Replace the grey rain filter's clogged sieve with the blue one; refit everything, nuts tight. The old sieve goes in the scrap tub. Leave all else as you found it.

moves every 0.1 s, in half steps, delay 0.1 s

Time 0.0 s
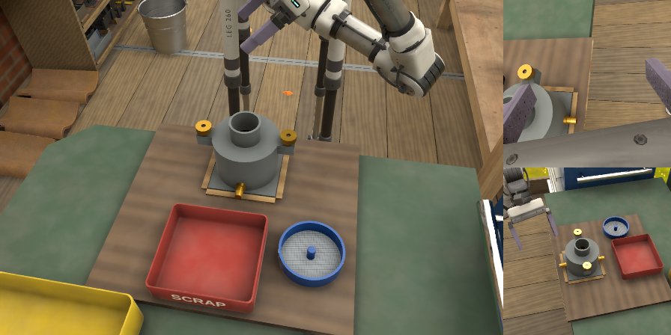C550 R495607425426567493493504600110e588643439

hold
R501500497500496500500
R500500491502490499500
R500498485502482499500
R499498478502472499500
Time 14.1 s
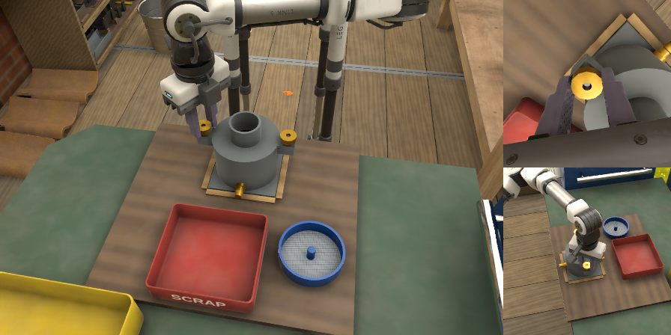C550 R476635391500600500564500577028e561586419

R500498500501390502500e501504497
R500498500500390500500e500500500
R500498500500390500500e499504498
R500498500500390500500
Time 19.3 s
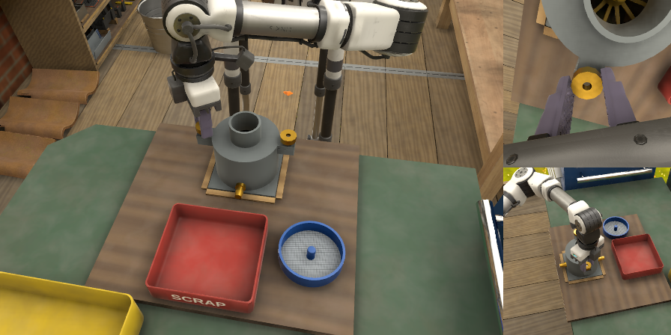C550 R476635391500600500538500407028e560599414

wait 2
R500500500500454500500
R500500500500410500500
R500500500500392500500
R500500500500390500500
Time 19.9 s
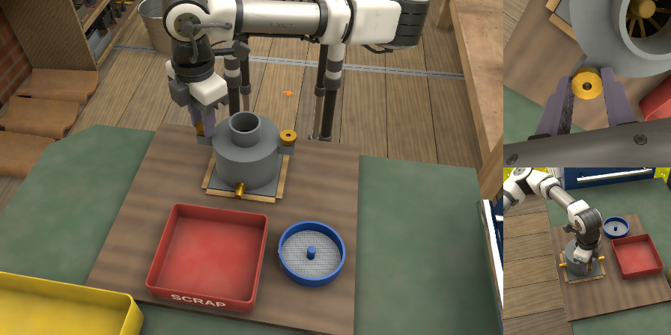C550 R476635391500600500565500424028e561596415

R500500500500388500500
R500500500500388500500
R500500500500390500500
R500500500500390500500e499482507
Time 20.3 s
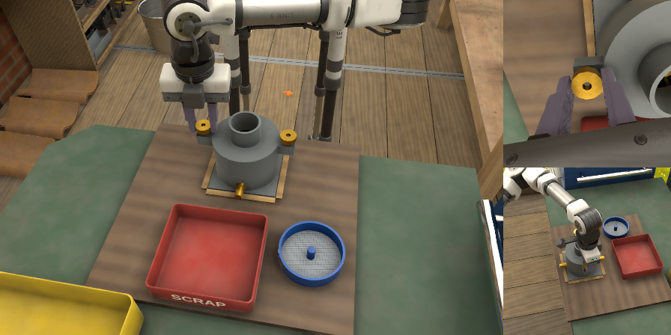C550 R476635391500600500600500505028e561589418

R500500500500390500500
R500500500501390502500e500502500
R500500500501388502500e500502500
R500500500501388502500e500510496
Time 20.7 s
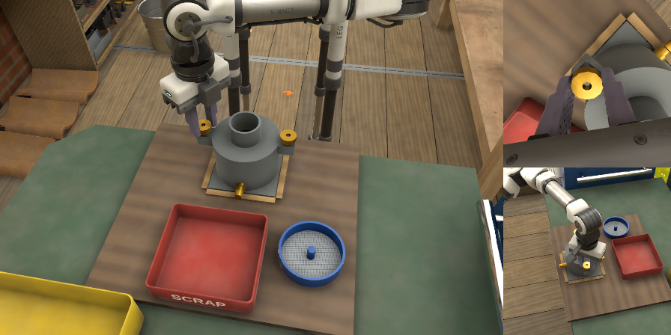C550 R476635391500600500572500569028e561585419

R500500500500388500500e500500500
R500500500500390500500e498506496
R500500500501390502500
R500500500501390502500e501498502
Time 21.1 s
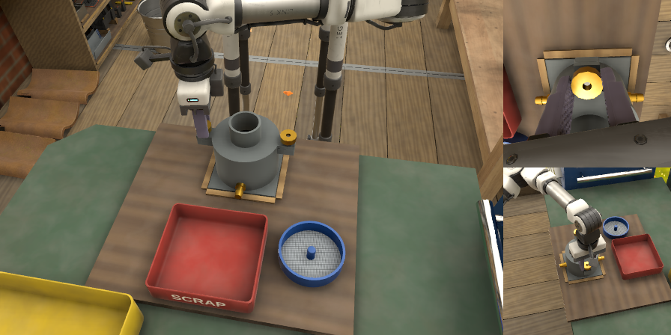C550 R476635391500600500489500599028e561586419

R500500500500388500500e500500500
R500500500500388500500e498506496
R500500500500390500500e499502498
R500500500501390502500e499504498
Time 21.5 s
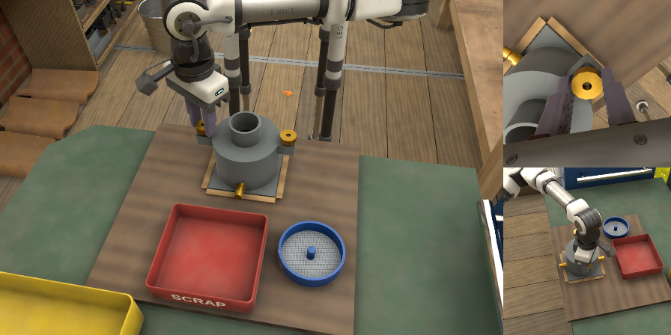C550 R476635391500600500426500568028e561586419

R500500500501388502500e500500500
R500500500501388502500e499504498
R500500500501390502500e500502500
R500500500501390502500e500492504
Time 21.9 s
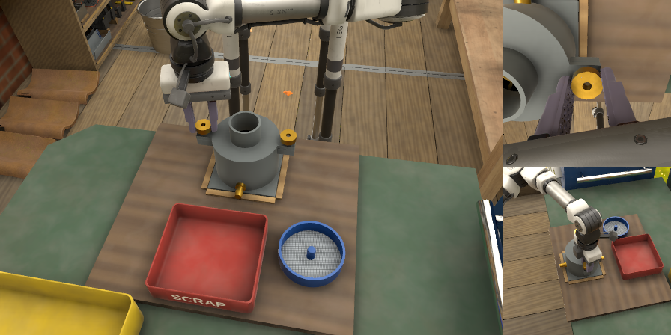C550 R476635391500600500401500483028e561586419

R500498500501390502500e501498502
R500498500500388500500e500500500
R500498500500388500500e501506497
R500498500500394500510
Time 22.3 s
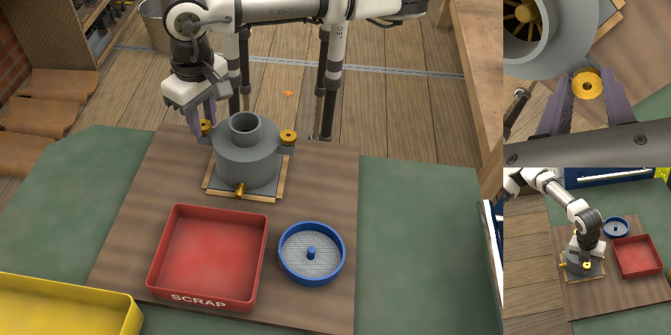C550 R476635391500600500445500417028e561585419

R500498500500420500500
R500500500500456500500
R500500500500520500500e502514495
R500500500500578500500
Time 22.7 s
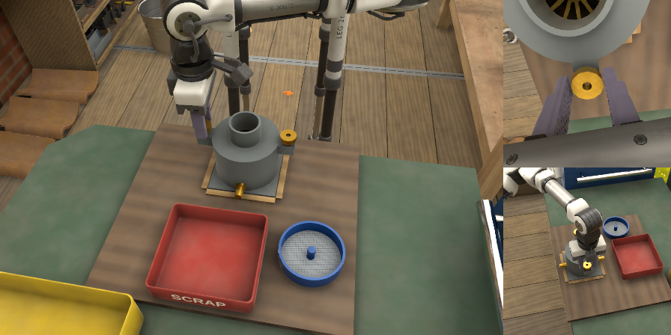C550 R476635391500600500489500401032e561582420

R500500500500606500500
R500500500500610500500
R498500501500610500500e499542483
R500500500500610500500
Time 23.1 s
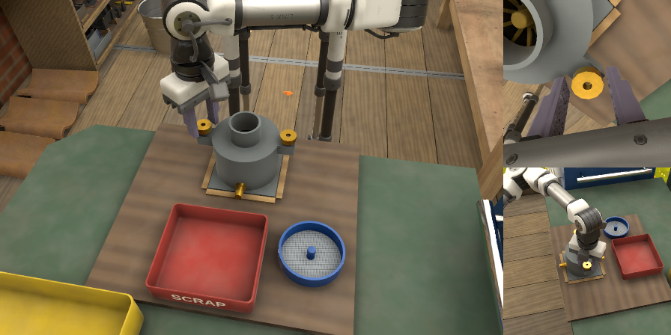C550 R476635391500600500423500436038e561590417

R500500500500610500500e500512496
R500500500500610500500
R500500500500610500500e501496502
R499502498500610500500e503496503
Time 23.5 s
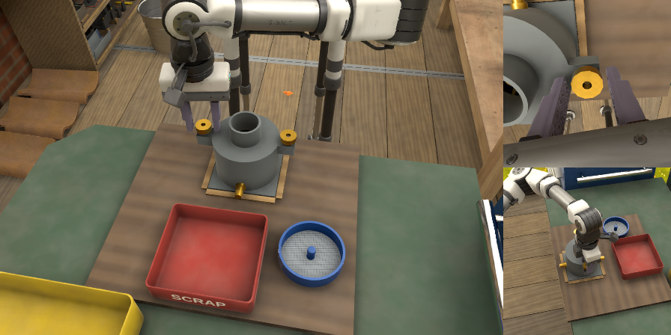C550 R476634391500600500400500502038e561595415

R500500500498612501500
R500500500500612500500e500498500
R500500500500610500500
R500498500500610500500e501496502
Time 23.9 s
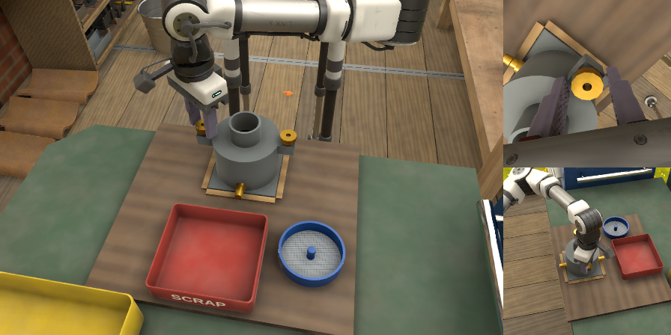C550 R476635391500600500441500581038e561595415

R500500500500610500500e501498502
R500500500500610500500e500500500
R500500500500610500500e501496502
R500500500500610500500
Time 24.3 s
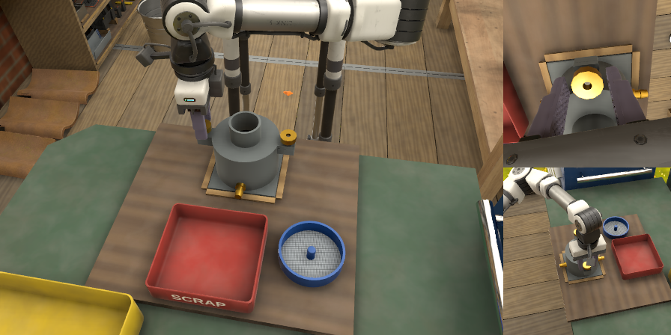C550 R476635391500600500517500598038e561595415

R500500500500610500500e501496502
R500500500500612500500e500498500
R500500500500612500500e501494502
R500500500500610500500e500500500
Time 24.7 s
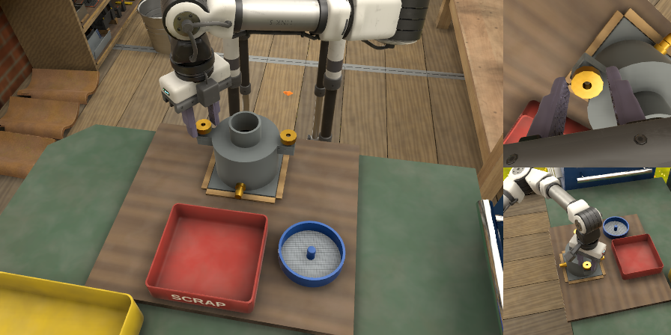C550 R476634391500600500584500555038e561594415

R500500500500610500500
R500500500500610500500e500500500
R500502500500610500500e501496502
R500498500498610501500e502492504
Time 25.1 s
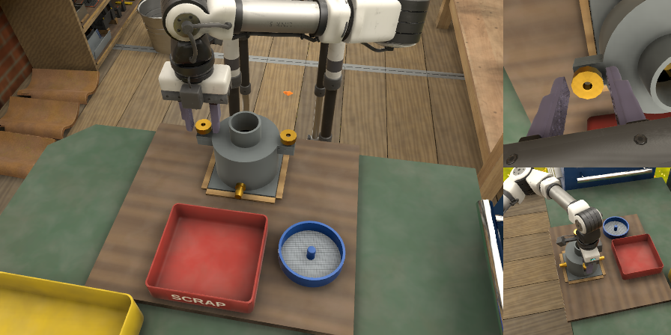C550 R476635391500600500597500477038e561595415

R500500500500610500500e500498500
R500500500499606498480
R500500500500582500500
R500500500500552500500
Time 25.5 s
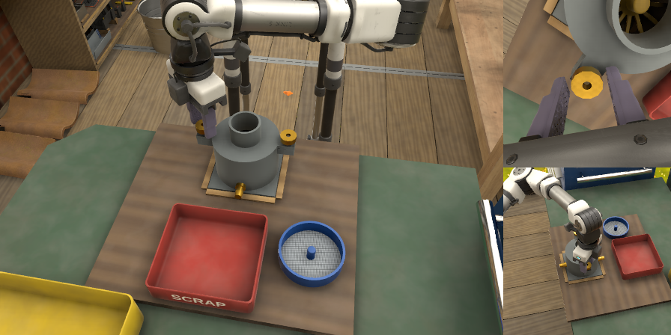C550 R476634391500600500560500420038e561595415

R500500500500524500500
hold
hold
R500500500500500500500
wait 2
R500500500500458500500
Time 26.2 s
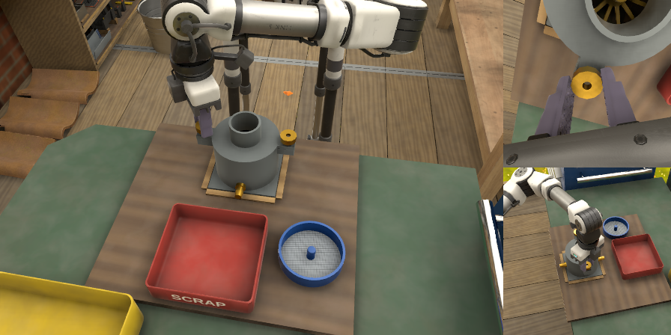C550 R476635391500600500539500408028e560598414

R500500500500414500500
R500500500500394500500e505462515
R500500500500394500500
R500500500500394500500
